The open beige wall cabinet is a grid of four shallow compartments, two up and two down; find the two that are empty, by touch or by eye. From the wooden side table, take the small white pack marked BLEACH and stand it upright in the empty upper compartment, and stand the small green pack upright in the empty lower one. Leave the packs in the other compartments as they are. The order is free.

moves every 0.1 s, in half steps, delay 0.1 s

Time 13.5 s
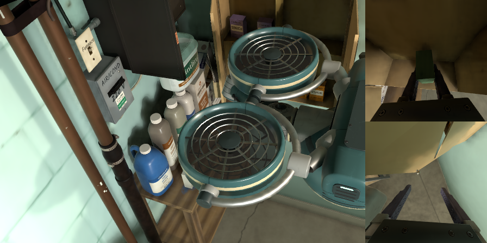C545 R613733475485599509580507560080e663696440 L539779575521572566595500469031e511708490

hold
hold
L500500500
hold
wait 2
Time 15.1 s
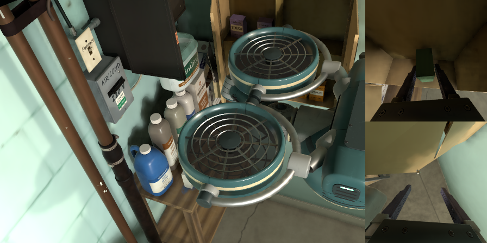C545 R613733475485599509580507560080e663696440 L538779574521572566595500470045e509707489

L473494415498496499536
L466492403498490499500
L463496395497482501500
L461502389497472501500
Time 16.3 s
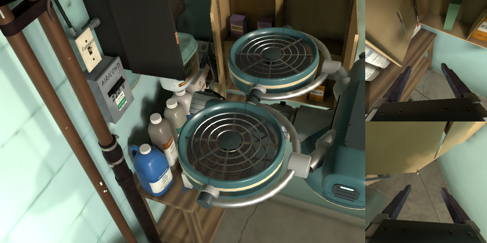C545 R613733475485599509580507560080e663696440 L518780521488574566598498520080e484701467

L432512426497460501500
L431512428497458501500
L428512429497458501500
L426512429497460501500
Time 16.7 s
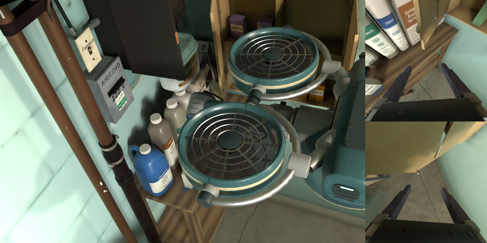C545 R613733475485599509580507560080e663696440 L505782507471575560589499545080e482700464

L425512431497460501500
L424512429498458499500
L424512429498458499500
Re502500501 L424512429498460499500e491486478
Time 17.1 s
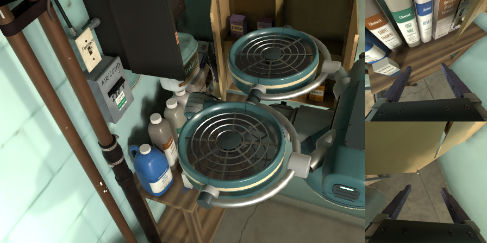C545 R613733475485599509580507560080e663696440 L491785493456575549574499568080e481697462

Re502500501 L425514431497460501500e491488478
L426514434498462499500
L431512441498464499500
L440512450498470499500
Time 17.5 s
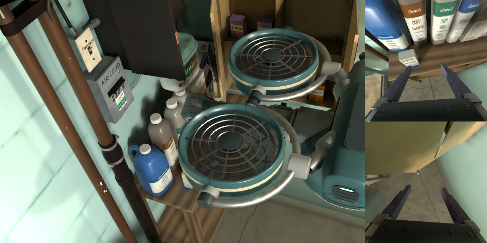C545 R613733475485599509580507560080e663696440 L476787480445576535553499585080e479695457

L455510464498478499500
L476506481
L492502494
hold
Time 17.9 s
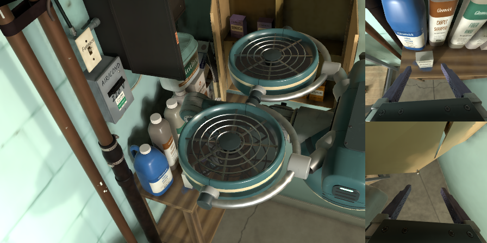C545 R613733475485599509580507560080e663696440 L467789472441577526540500592080e479693456

hold
L486518506
L470538510500498500500
L457554514
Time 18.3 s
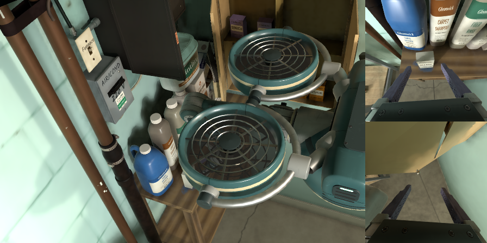C545 R613733475485599509580507560080e663696440 L465791473441577525539500592080e479693456

L456558516
L458554517
L465546516500500500460
L474536512500500500460
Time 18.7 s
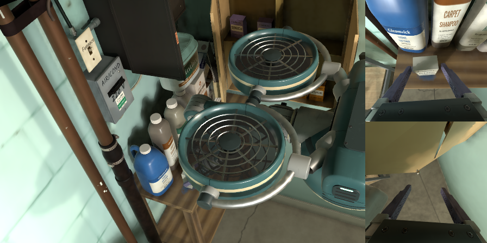C545 R613733475485599509580507560080e663696440 L457802476441577525539500592080e481701461

L480526508500500500460
L489514504
L496506503500500500460
L500500500500500500460
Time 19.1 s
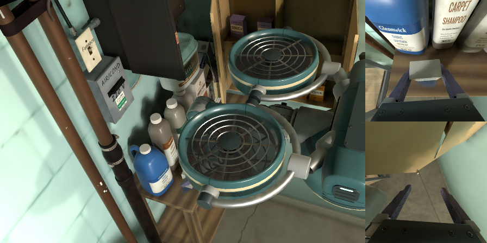C545 R613733475485599509580507560080e663696440 L453806477441577525539500592060e482705464

L500500500500500500460
L500500500500500500490
L500500500500500500490
L500500500500500500490
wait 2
L503480499
L504460500
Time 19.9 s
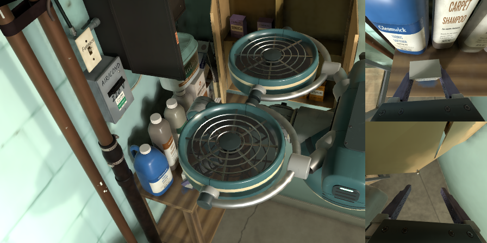C545 R613733475485599509580507560080e663696440 L453806477441577525539500592053e483705464

L508440502
L515436505500502500500
L533440514500504500500
L551448528500508500500
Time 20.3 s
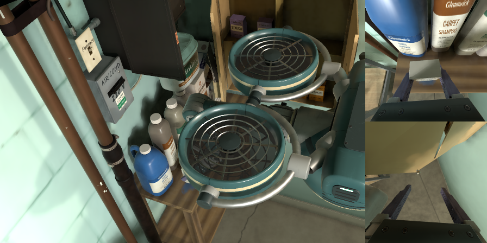C545 R613733475485599509580507560080e663696440 L455797478441577525539500592053e480696459

L573458541500512500500
L586464552500516500500
L596468559500522500500
L598470564502526501500
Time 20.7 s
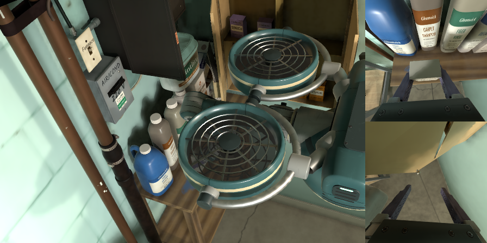C545 R613733475485599509580507560080e663696440 L468788484443577529545500589053e479692457

L601468566502532501500
L600466568500534500500
L598464567500536500500
L598464569500538500500
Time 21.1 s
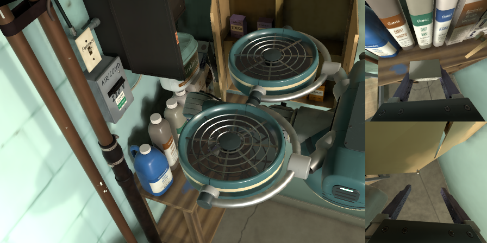C545 R613733475485599509580506560080e663696440 L487782497449577539562500579053e480696461

L600464568500540500500
L601462566501540498500
L598458562501540498500
L598456558503540499500e519510534
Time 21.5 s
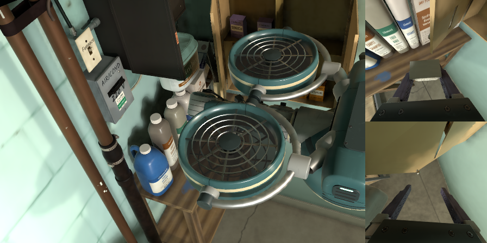C545 R613733475485599509580506560080e663696440 L506774510461577551580501560053e483700466

L598454554502542501500
L597454548500542500500
L593452542500542500500
L593450537501542498500
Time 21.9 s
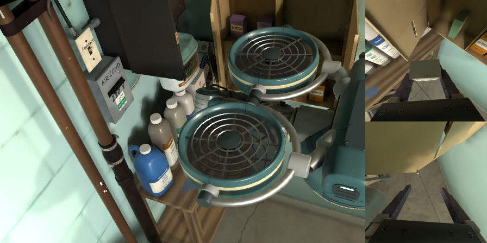C545 R613733475485599509580507560080e663695439 L525766520476577560593501536053e488702473

L590448534501542498500
L591448532501542498500
L590446529500542500500
L591446528500542500500
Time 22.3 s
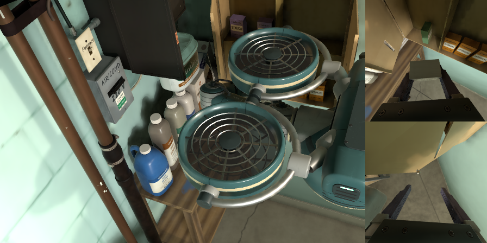C545 R613733475485599509580507560080e663695439 L545755527496577564600500506053e494703480

L589446527501542498500
L589448527501540498500
L589448527501540498500
L586450525500538500500
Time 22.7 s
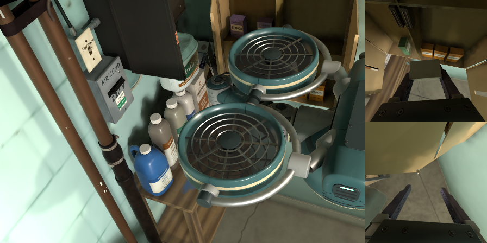C545 R613733475485599509580506560080e663695439 L560746532512577563598500481053e499702484

L572454520501534498500
L559462516501528498500
L536478509501518498500
hold
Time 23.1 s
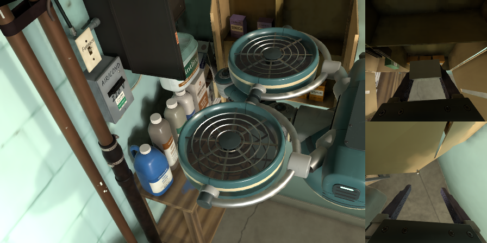C545 R613733475485599509580506560080e663695439 L575737536526577559592500460053e506700489

hold
hold
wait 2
R500496500 L500496500
R500484500e499488502 L500484500e500480500
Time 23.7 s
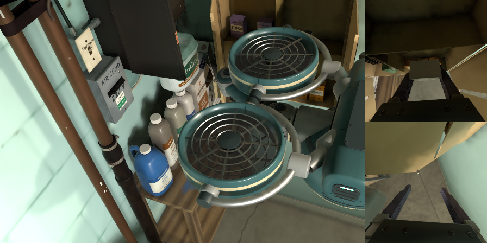C545 R613733475485599509580507560080e663695439 L577736536528577558590499456053e507700489

R500468500e499472502 L500468500e500462500
R499452502e499454502 L499452502e500448500
R500442500e499444502 L499442502e502446501
R500440500e499442502 L500438500e502446501
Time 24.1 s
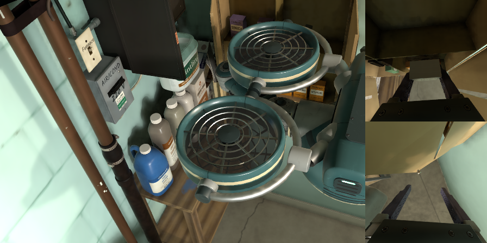C545 R613726475485599509580507560080e663690440 L577729536528577558590500457053e507694489

R500442500e500444500 L500440500e502446501
R500448500e500448500 L500448500e502448501
R500454500e500454500 L500454500e500452500
R500458500e500458500 L500458500e500456500
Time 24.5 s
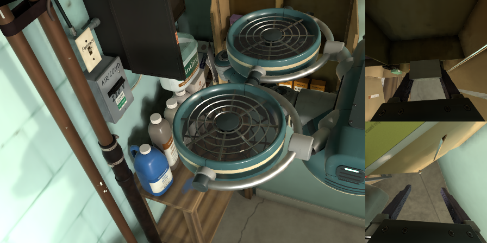C545 R613715475485599509580506560080e663679440 L577718537528577558590500457053e507683490

R500460500e500460500 L500460500e500458500
R500468500e500464500 L500468500e499462497
Re503476499 Le498474499
hold
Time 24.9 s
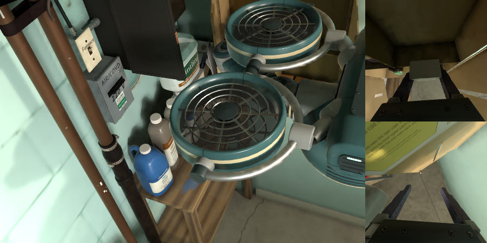C545 R613708475485599509580507560080e663672440 L577711537528577558590499457053e507675489

hold
hold
hold
hold
L509500522
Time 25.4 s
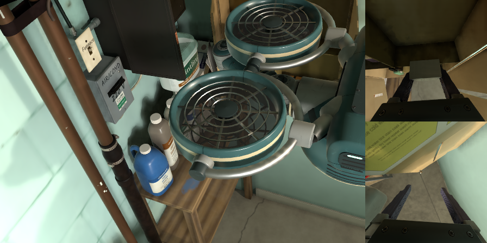C545 R613709475485599509580507560080e663670439 L577711536528577558590499457053e507674489

L520502546
L529502563502500501500
L531502567
L530506562502500501500
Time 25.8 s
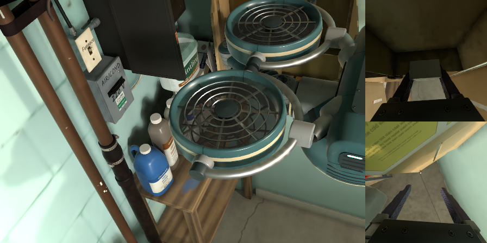C545 R613709475485599509580506560080e663670439 L582712547528577558590500457053e514674493

L523510552
L514512534
L508514520
L504510509
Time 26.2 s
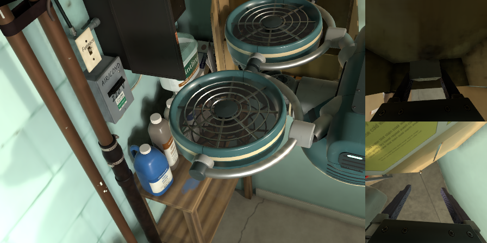C545 R613709475485599509580506560080e663670439 L585713554528577558590500457053e519675494

hold
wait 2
L500502500500500500514
hold
hold
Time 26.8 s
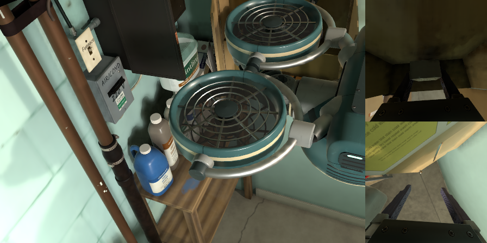C545 R613709475485599509580507560080e663670439 L585714555528577558590500456053e520676495

hold
hold
hold
L496498489500500500513
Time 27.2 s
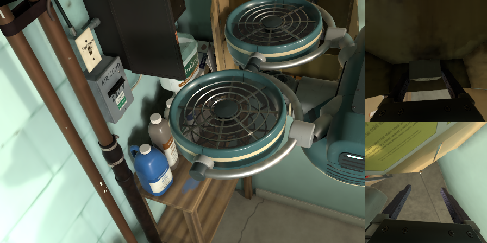C545 R613709475485599509580507560080e663670439 L585715555528577558590500457067e520676494

L487498471
L476498450
L468498435
L464504424
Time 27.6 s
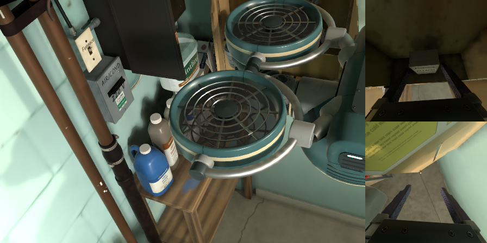C545 R613708475485599509580507560080e663670439 L582714548528576558590500457080e516676493

L462514423
L465530427
L466542429
L469546436
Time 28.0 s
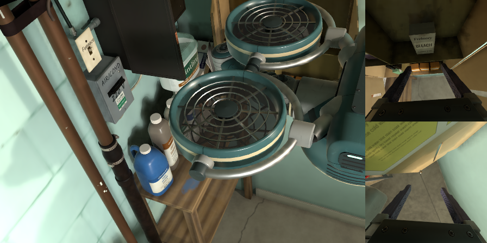C545 R613708475485599509580507560080e663670439 L575717534528576558590500457080e505676488

L476540445
L483528462
L491514482
hold
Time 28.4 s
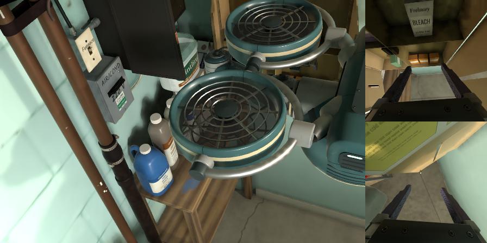C545 R613708475485599509580507560080e663670439 L571724525528576558590500457080e499678484

hold
L500500500
hold
hold
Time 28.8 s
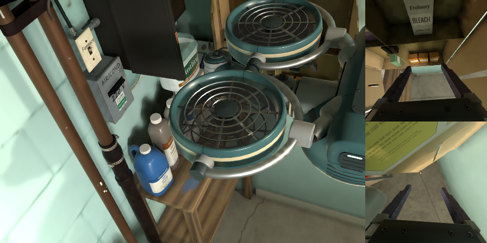C545 R613708475485599509580507560080e663670439 L571724524528577558590500457080e499678484

hold
hold
hold
hold
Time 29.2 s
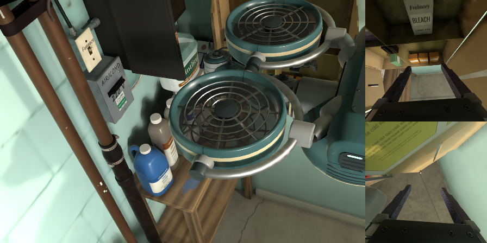C545 R613708475485599509580507560080e663670439 L571724524528577558590500457080e499678484

done
